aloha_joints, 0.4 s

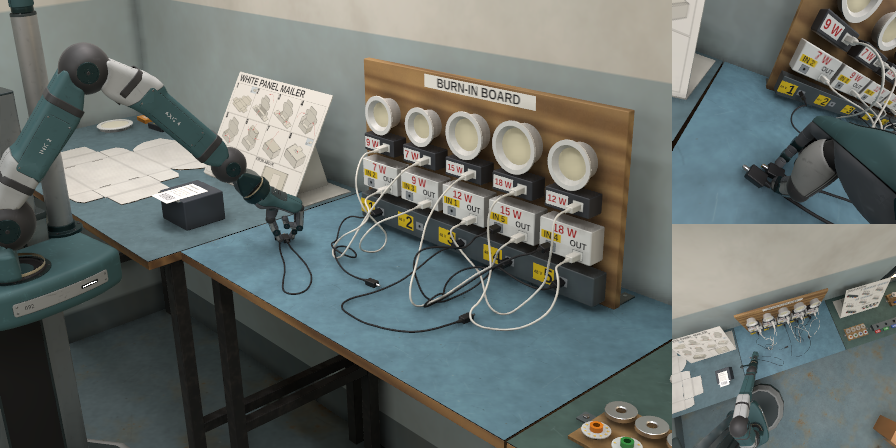R joints -67 29 110 2 21, 265 550 17, -17 15 -97, 64 77 1, 5, tips 8 29 124, 16 55 125, 6 43 68. Torso joints 473. Base. Camera 1688 -684 802, -66 65 -38, 71 70 -5
[-1.170, 0.503, 1.915, 0.037, 0.366, 0.05, 0.008, 0.029, 0.124, 0.016, 0.055, 0.125, 0.006, 0.043, 0.068, 0.473, 0.000, 0.000, 0.000]

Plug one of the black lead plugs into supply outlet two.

[-1.148, 0.509, 2.048, -0.240, 0.769, 0.00, 0.015, 0.037, 0.122, 0.017, 0.049, 0.123, 0.007, 0.044, 0.064, 0.473, 0.000, 0.000, 0.000]
